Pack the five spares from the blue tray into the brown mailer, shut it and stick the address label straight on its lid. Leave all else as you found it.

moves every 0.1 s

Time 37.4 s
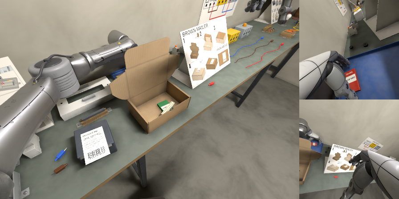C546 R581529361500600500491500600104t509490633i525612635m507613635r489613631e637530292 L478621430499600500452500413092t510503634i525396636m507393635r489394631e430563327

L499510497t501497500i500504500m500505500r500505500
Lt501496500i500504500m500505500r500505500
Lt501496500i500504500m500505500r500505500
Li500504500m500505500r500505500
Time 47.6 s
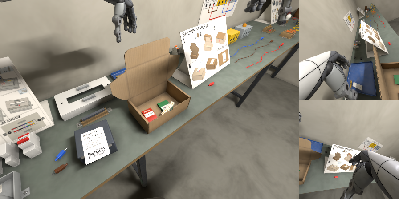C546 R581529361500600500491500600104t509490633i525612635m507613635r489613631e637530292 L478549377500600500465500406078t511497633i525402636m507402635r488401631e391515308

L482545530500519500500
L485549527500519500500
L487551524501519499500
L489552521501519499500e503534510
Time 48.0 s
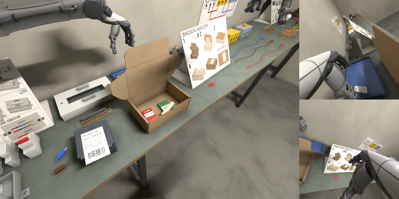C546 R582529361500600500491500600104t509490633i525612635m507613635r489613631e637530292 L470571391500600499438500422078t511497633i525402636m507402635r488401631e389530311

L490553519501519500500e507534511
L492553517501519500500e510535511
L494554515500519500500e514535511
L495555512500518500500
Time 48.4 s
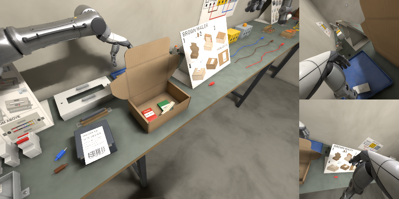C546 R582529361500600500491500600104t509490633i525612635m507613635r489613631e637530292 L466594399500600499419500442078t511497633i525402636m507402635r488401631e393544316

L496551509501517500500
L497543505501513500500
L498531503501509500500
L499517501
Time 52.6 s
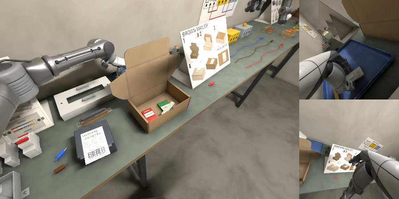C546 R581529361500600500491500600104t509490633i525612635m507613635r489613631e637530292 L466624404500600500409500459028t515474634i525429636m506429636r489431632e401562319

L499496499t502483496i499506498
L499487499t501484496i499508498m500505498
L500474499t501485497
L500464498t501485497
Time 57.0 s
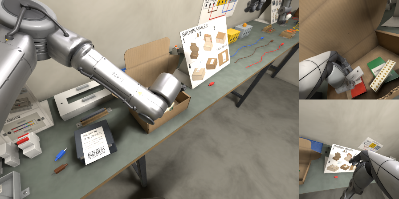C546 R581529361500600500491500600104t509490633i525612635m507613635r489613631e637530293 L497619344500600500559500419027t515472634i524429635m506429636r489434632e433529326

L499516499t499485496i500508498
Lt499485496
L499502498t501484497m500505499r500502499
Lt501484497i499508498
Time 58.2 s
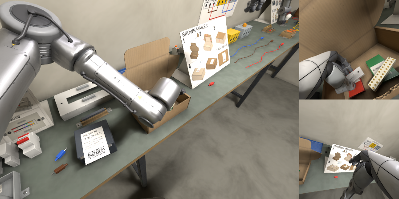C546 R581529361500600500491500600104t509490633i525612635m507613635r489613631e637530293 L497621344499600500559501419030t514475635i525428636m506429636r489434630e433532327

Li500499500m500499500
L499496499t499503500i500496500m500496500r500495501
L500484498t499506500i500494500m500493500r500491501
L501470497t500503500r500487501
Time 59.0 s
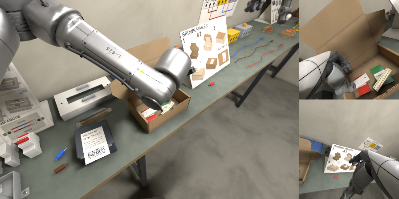C546 R581529361500600500491500600104t509490633i525612635m507613635r489613631e637530293 L500596341500600501559500419040t514478634i525422636m506421636r489421631e432516323

L507444495
L505444497
L504444498e501464482
L502444501e502456475
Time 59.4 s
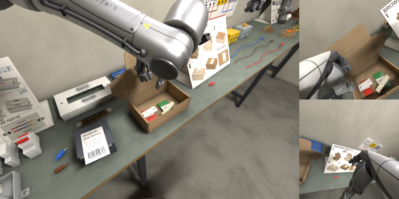C546 R581529361500600500491500600104t509490633i525612635m507613635r489613631e637530293 L502572341500600500559500419040t514478634i525422636m506421636r489421631e432501316

L500444504e500461476
L496445509500499500500
L490449517
L484455525
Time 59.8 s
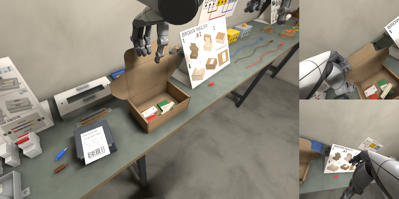C546 R581529361500600500491500600104t509490633i525612635m507613635r489613631e636530293 L500550347500600500560500420040t514478634i525422636m506421636r489421631e429488308

L477465533
L472476539
L468488543
L467498544
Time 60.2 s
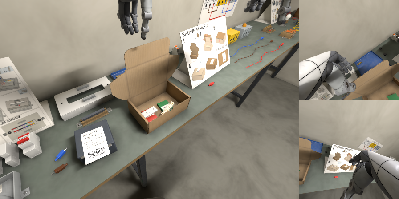C546 R581529361500600500491500600104t509490633i525612635m507613635r489613631e637530293 L488542364500600499560500420040t514478634i525422636m506421636r489421631e422490307

L467506544e487516507
L468513543e489517508
L468518542501499500500
L469521541
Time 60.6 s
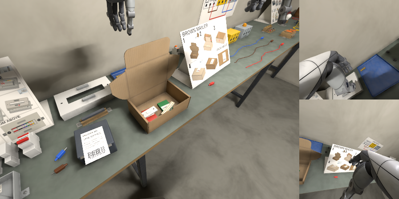C546 R581529361500600500491500600104t509490633i525612635m507613635r489613631e637530293 L475547382500600499560499420040t514478634i525422636m506421636r489421631e416496310

L471526540
L473530539
L475534536
L477538534
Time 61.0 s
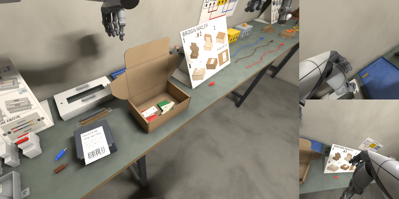C546 R581529361500600500491500600104t509490633i525612635m507613635r489613631e637530293 L464560398500600499560499420040t514478634i525422636m506421636r489421631e414506315

L480542531
L484546527
L488550523
L491552518
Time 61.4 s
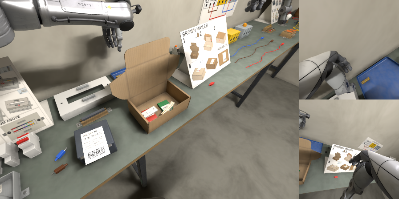C546 R581529361500600500491500600104t509490633i525612635m507613635r489613631e637530292 L458576409500600499561500420040t514478634i525422636m506421636r489421631e414519320

L494555514
L496556510501499500500e507532509
L498557507
L500553504
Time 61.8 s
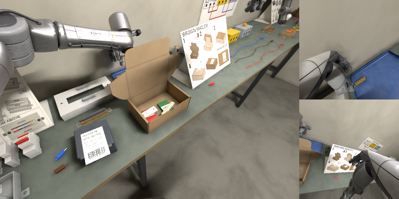C546 R581529361500600500491500600104t509490633i525612635m507613635r489613631e637530292 L456602414499600499561500421040t514478634i525422636m506421636r489421631e416533324

L500546501
L500534499
L500518498
L500506498
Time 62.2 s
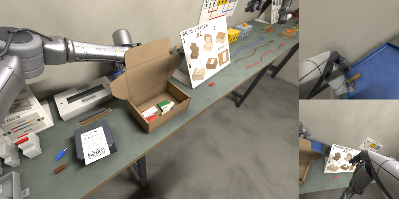C546 R581529361500600500491500600104t509490633i525612635m507613635r489613631e637530292 L456614415499600500561500421040t514478634i525422636m506421636r489421631e417542325

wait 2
L499499499
hold
L499503499
L497514497e504508502
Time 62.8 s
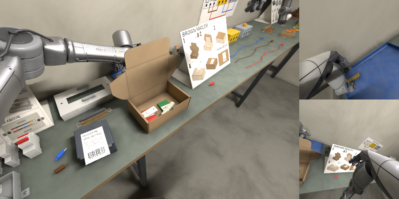C546 R581529361500600500491500600104t509490633i525612635m507613635r489613631e637530292 L456615415500600500561500421040t514478634i525422636m506421636r489421631e417543325

L496523497501499499500
L497522497
L498516498
L499508498
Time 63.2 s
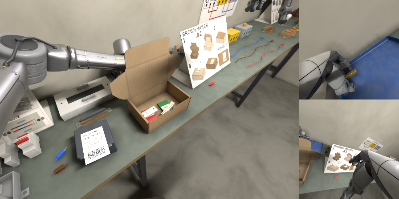C546 R581528361500600500491500600104t509490633i525612635m507613635r489613631e637530292 L455623414500600501562500421040t514478634i525422636m506421636r489421631e416547325

hold
hold
hold
Lt500498501i500504500m500503500r500502500
Lt501496501i500506500m500505500r500504500
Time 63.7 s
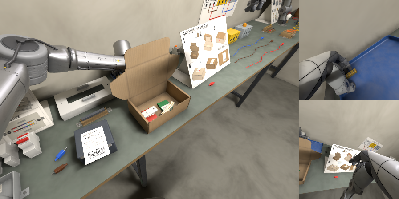C546 R581529361500600500491500600104t509490633i525612635m507613635r489613631e637530293 L455624414500600501562501421038t514477634i525423636m506422636r489422631e416548326

Li500506500m500505500r500504500
Lt501494500i500507500m500505500r500504500
Lt501493500i500506500m500505500r500504500
Li500507500m500505500r500504500
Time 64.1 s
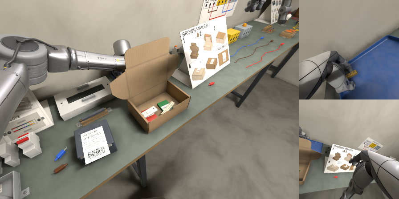C546 R581529361500600500491500600104t509490633i525612635m507613635r489613631e637530293 L456624414501600501562500421027t515473635i525431636m506429636r489427631e416548326

Lt501493500i500507500m500506500r500504500
Lt501493500i500507500m500506500r500504500
Lt501492499i500507499m500506499r500504500
Lt501491499i500507499m500506499r500504500
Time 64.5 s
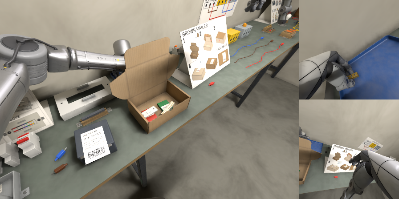C546 R581529361500600500491500600104t509490633i525612635m507613635r489613631e637530293 L456623414501600500562500421013t515468635i525439636m506436635r489432631e416548326

Lt501492499i500507499m500505500r500504500
Lm500504501r500504500
Lt501496499i499501500m500499500r500505500
Lt501490497i498503498m500501498r500507500
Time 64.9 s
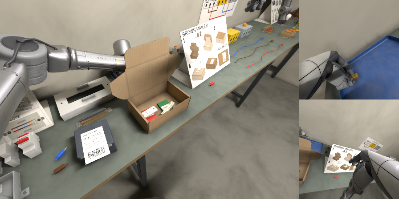C546 R581529361500600500491500600104t509490633i525612635m507613635r489613631e637530293 L455623414501600501562500421010t516466635i525442636m506438636r489437631e416548326

Lt502485495i498506497m500502498r500505500
Lt502483494i498508496m500503498r500502499
L499496499500501500500t501484495i499510496m500503499r500502499
L499481499500502500500t501485495
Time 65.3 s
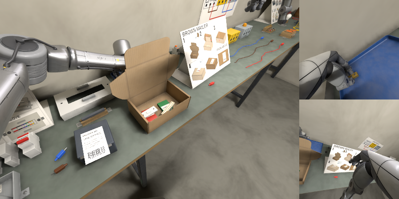C546 R581529361500600500491500600104t509490633i525612635m507613635r489613631e637530292 L455623414501600500561500421007t516464634i525441635m507439634r488438631e416547325

L498464498500504500500t501485495r500501499e496477498
L496450495500507500500t501485496r500502499
L491447489500509500500t501485496
L481454479500512500500t501485496i497509497r500502499
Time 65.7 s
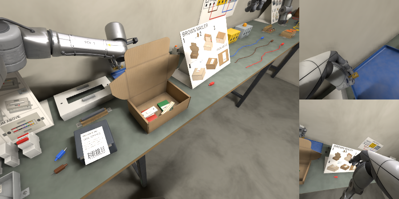C546 R581529361500600500491500600104t509490633i525612635m507613635r489613631e637530292 L453603411500600501552500415007t516464634i526442635m507439635r488438631e410536323

L472466470500515500500t501485495
L465481463500516500500t501485495e447482470
L461492459499516500500t501485495r500501500e446488465
L460498458499516500500t501486496i499510496e448493462
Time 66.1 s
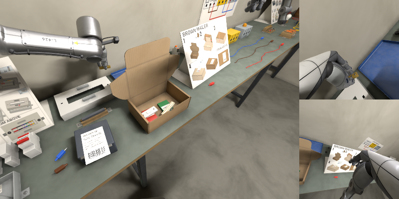C546 R581529361500600500491500600104t509490633i525612635m507613635r489613631e637530292 L439596396500600501531501405007t516464634i524441636m507439635r488438631e388527310

L461500458499516499500t501486496
L461501457499516499500t501486496r500502499
L460501457499516500500t501485496
L460501457499516500500t501485496
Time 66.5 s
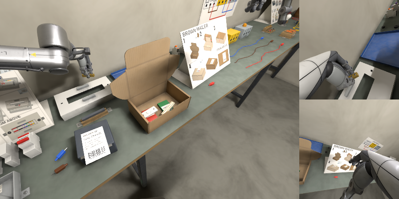C546 R582529361500600500491500600104t509490633i525612635m507613635r489613631e637530292 L424597379500600501509501400007t516464635i525442636m507439635r488438631e368526291

L463500459499516500500t501485496
L468500464499513500500t500485495e476495457
L475500473499510499500t500485495e484494467
L487500486t500485495
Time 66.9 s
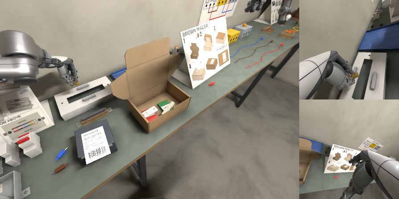C546 R582529361500600500491500600104t509490633i525612635m507613635r489613631e637530293 L412597366501600501492501400007t516464635i525442636m507439635r488438631e357525272

L496500495t500485495
Lt500485496
Lt500485496
Lt500485496
